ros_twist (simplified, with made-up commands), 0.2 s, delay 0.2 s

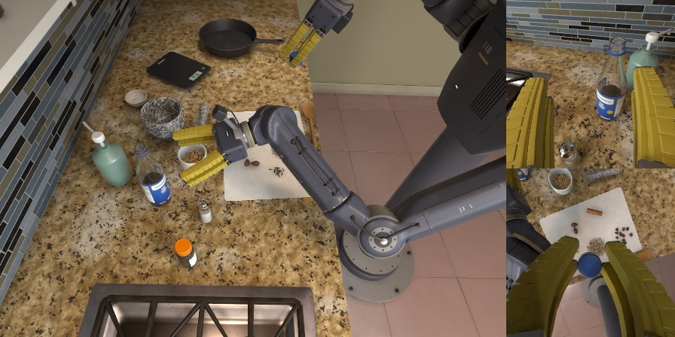R 603 -32 391, 39 -20 -90, -47 -88 0, 29. L 873 127 221, 95 17 -27, 19 -98 6, 93. Camera 758 575 788, -8 -59 -81, -100 9 4

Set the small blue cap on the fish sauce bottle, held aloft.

right_twist: {linear: {x: 0.000, y: 0.000, z: 0.000}, angular: {x: 0.00, y: 0.00, z: 0.00}}
right_gripper: {position: 0.026}
left_twist: {linear: {x: 0.026, y: -0.046, z: -0.023}, angular: {x: 0.07, y: 0.02, z: -0.07}}
left_gripper: {position: 0.093}
